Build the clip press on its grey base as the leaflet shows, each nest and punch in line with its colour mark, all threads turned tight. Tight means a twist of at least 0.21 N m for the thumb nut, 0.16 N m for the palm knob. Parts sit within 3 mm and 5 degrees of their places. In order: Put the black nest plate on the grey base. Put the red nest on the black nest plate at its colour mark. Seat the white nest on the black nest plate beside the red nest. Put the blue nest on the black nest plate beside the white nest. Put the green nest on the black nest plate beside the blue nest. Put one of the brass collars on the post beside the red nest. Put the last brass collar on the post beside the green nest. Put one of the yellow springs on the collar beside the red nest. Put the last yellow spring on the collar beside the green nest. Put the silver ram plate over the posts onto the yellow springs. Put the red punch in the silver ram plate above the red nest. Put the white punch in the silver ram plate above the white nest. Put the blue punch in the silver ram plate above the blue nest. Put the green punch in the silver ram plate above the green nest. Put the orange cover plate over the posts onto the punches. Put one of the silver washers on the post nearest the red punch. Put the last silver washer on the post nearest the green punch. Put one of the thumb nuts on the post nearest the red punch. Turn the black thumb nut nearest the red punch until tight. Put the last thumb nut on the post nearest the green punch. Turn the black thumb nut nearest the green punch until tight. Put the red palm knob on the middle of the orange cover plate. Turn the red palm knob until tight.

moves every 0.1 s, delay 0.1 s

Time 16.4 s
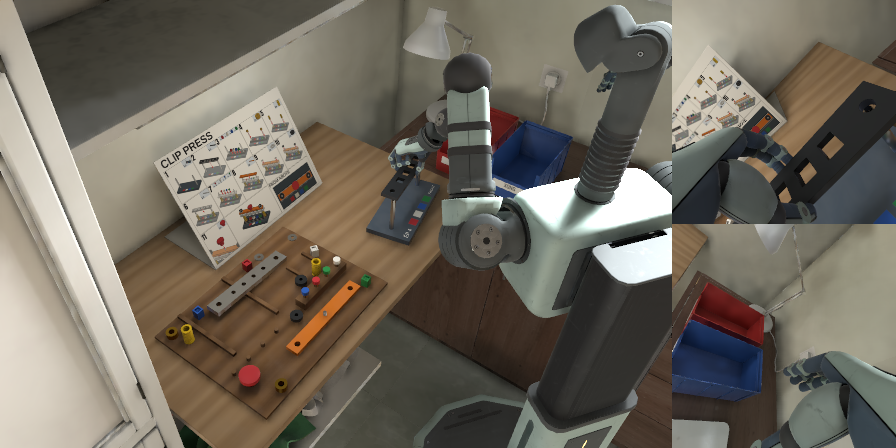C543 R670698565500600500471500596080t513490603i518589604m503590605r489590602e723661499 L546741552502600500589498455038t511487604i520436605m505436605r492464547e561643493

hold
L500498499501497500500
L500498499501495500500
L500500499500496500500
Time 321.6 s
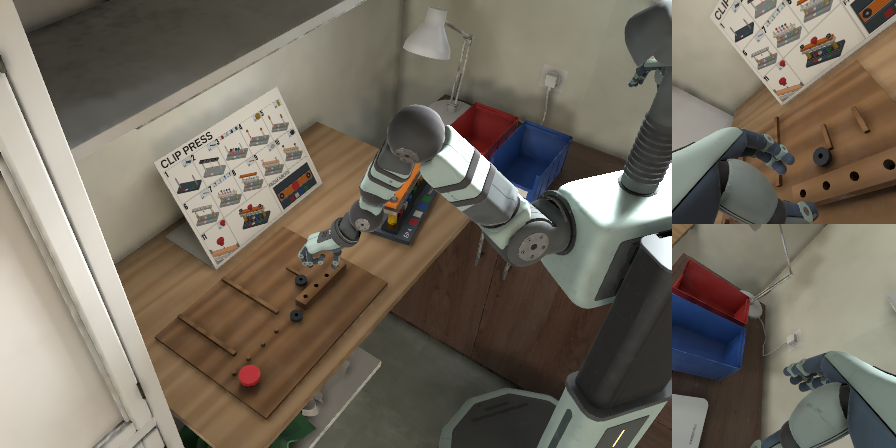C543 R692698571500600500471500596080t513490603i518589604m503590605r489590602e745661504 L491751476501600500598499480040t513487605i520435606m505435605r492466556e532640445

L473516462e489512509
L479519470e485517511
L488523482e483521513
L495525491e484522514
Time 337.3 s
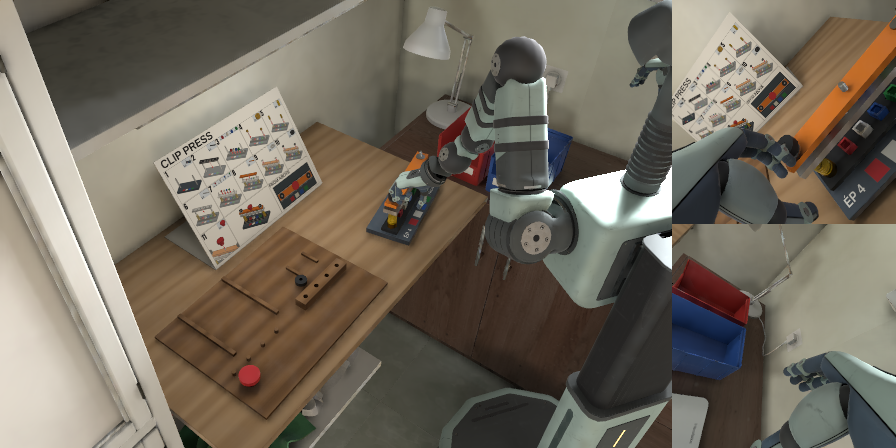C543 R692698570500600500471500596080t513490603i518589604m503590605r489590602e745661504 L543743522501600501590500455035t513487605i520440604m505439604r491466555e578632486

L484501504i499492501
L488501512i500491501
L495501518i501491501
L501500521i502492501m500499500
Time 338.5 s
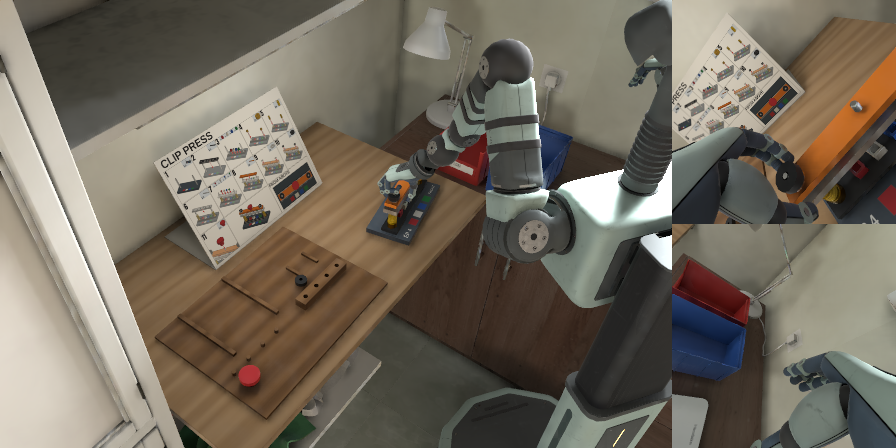C543 R692698571500600500471500596080t513490603i518589604m503590605r489590602e745661504 L540744531501600500590499456043t513487604i520434605m505429606r491466555e577634489

L518500503i500501500m501507499
L516500494i500499500m500509498
L511499486m499510498
L504499480
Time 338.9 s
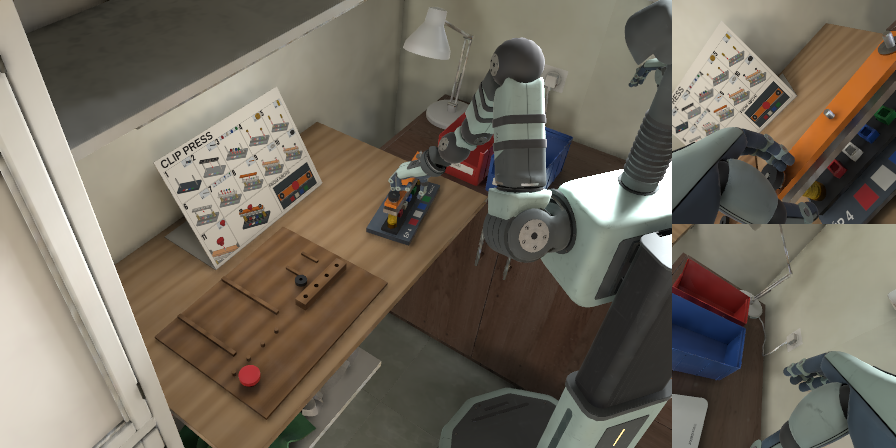C543 R692698571500600500471500596080t513490603i518589604m503590605r489590602e745661504 L547744532501600501589499455041t513487604i520435605m507433605r491466555e581634490

L497500477m499506499
L490501477m499501500
L485502481m499498501
L483501488m499496501
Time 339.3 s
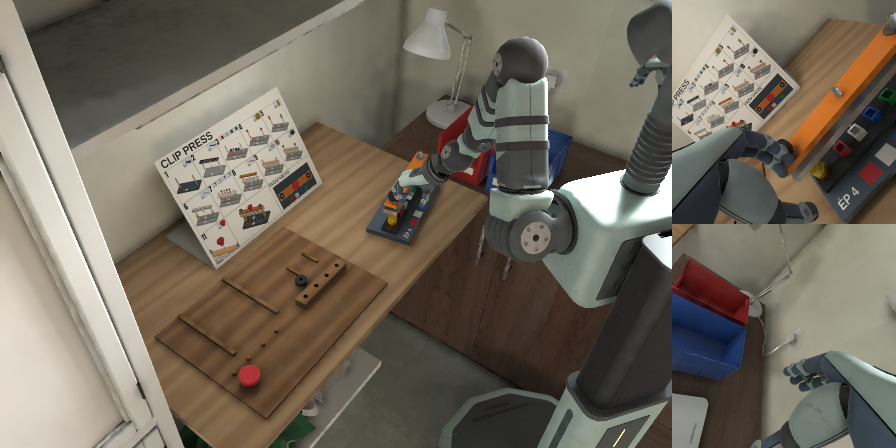C543 R692698571500600500471500596080t513490603i518589604m503590605r489590602e745661504 L546743524501600501589499455036t513487605i520437605m506440604r491466555e581632487

L482501492m500495501
L485501493i500493501
L492501492i500492501
L508500495
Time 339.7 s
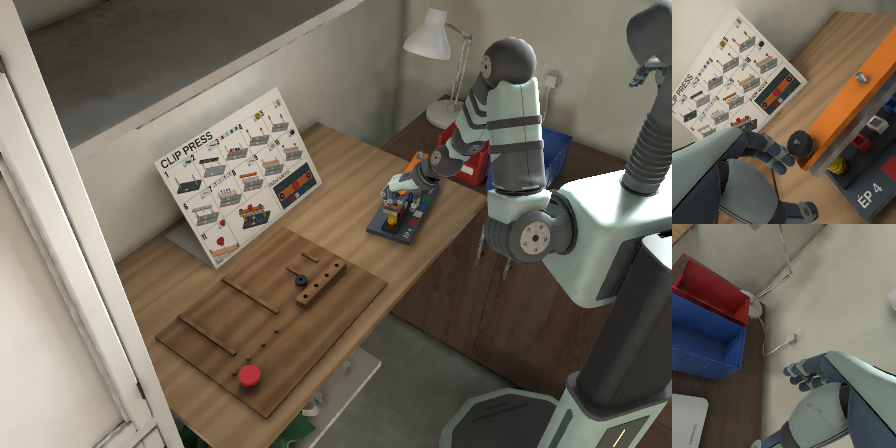C543 R692698571500600500471500596080t513490603i518589604m503590605r489590602e745661505 L540744520501600501590499456040t513487605i520435605m505435605r491466555e575632485

L522499502i500500501
L526499514i500502500
L521499524
L508500530
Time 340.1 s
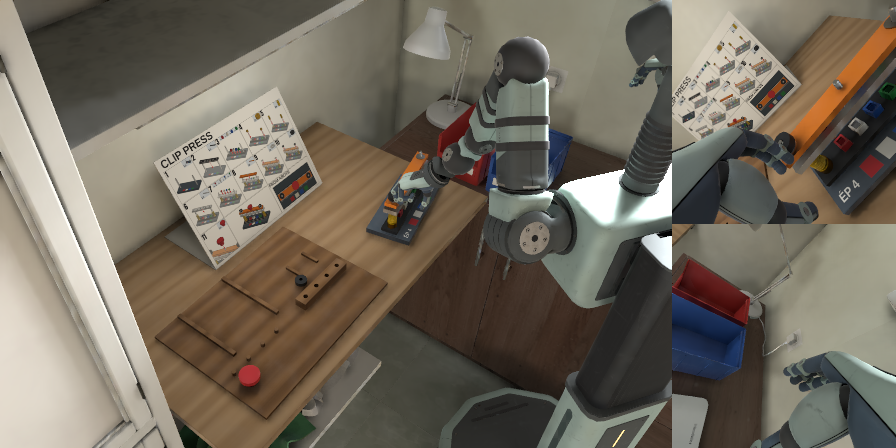C543 R692698571500600500471500596080t513490603i518589604m503590605r489590602e745661504 L548744524501600500590500456040t513487605i520434606m505434605r491466555e582632487

L495500529
L482500520
L474499509t500498500i500501500m500501500
L472499493t500495500i500503500m500502500
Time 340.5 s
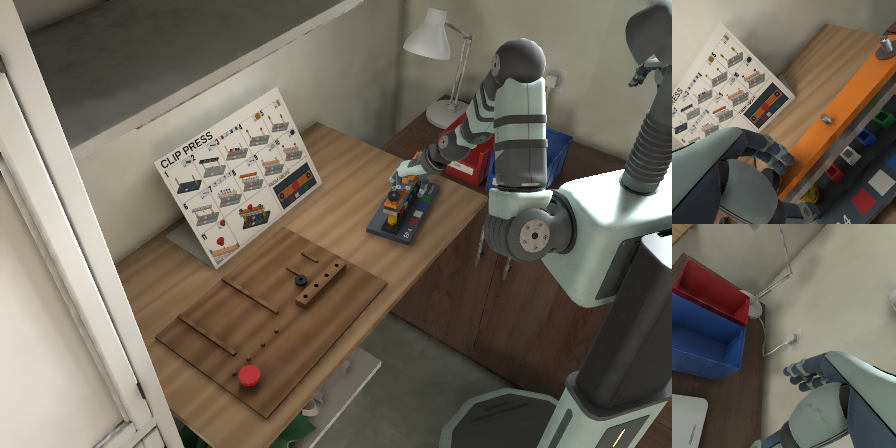C543 R692698571500600500471500596080t513490603i518589604m503590605r489590602e745661504 L545744534501600500590499456040t513487605i520435605m505434605r491466555e582635490

L474499483t500499500i500501500m500501500
L484499485
Lt500501500
hold
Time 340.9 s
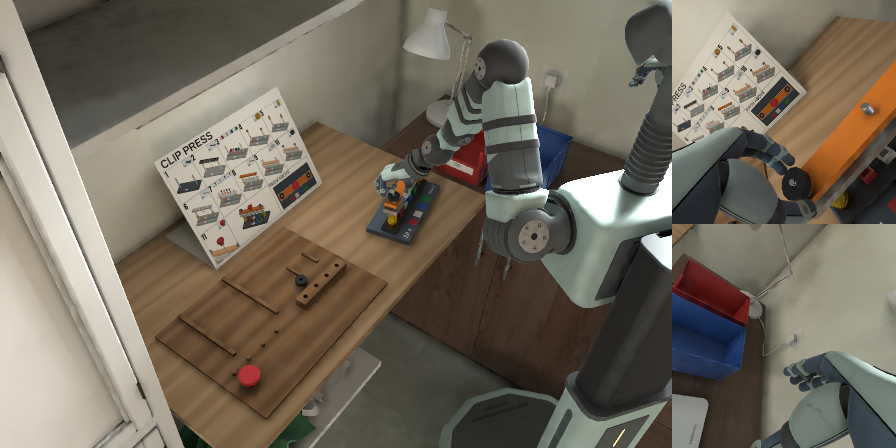C543 R692698571500600500471500596080t513490603i518589604m503590605r489590602e745661504 L536744530501600500590499456037t513485605i520436605m505436605r491466555e574634489

L500500500
hold
hold
L499501499
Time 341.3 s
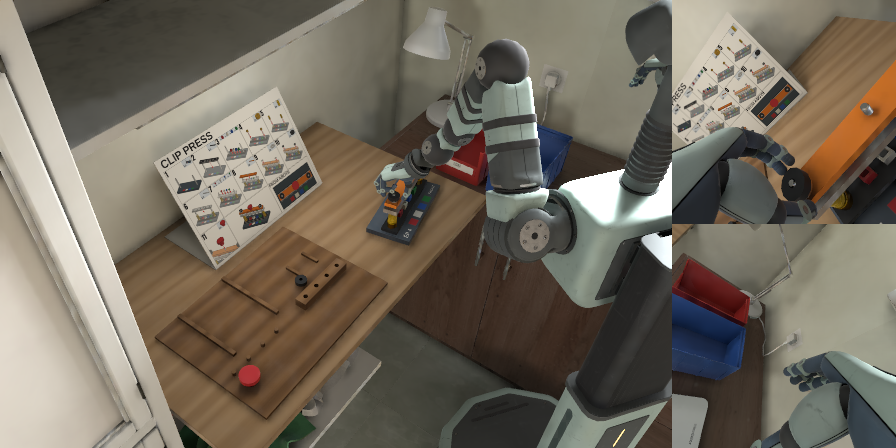C543 R692698571500600500471500596080t513490603i518589604m503590605r489590602e745661504 L536744530501600500590499456037t513485605i520436605m505436605r491466555e574634489

L498501499t500498500i500502500m500502500
Lt500495500i500505500m500505500
L499500499m500505500
L500500499t500495500i500505500m500505500
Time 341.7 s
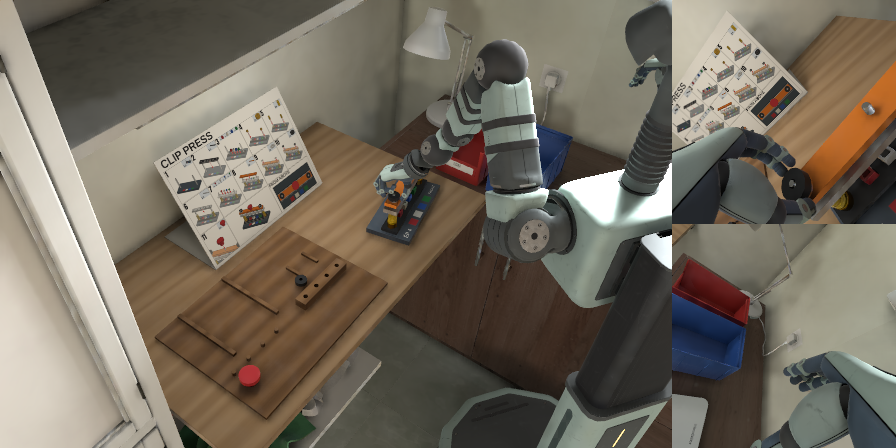C543 R692698571500600500471500596080t513490603i518589604m503590605r489590602e745661504 L536744530501600500590499456031t513483605i520439605m505439605r491466555e574635489

Lt500496500i500505500m500505500
Lt500501500i500505500m500505500
Lt500501500i500505500m500501500
Lt500492498i500503499m500503498
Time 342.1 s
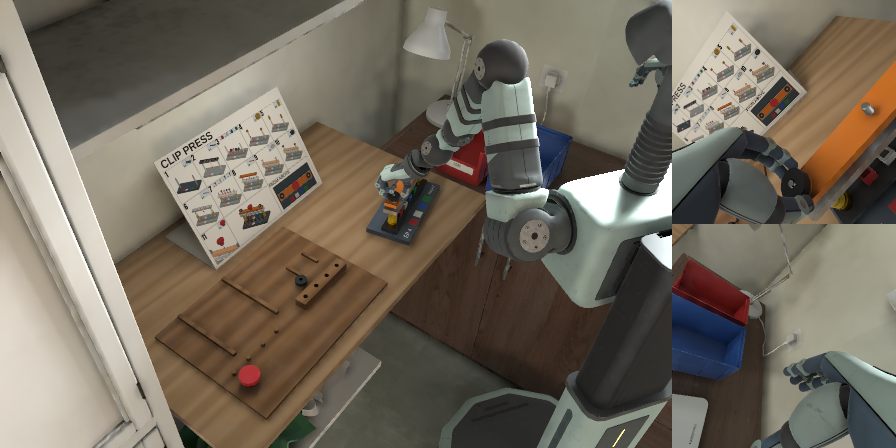C543 R692698571500600500471500596080t513490603i518589604m503590605r489590602e745661504 L536744530501600500590499456025t513481605i520443606m505443606r491466555e574635489

Lt502479494i499507497m500508496r500500498
Lt502475492i499509497m499510496
L499499499500503500500t502478493r500500497
L499499499500515500500i498510497
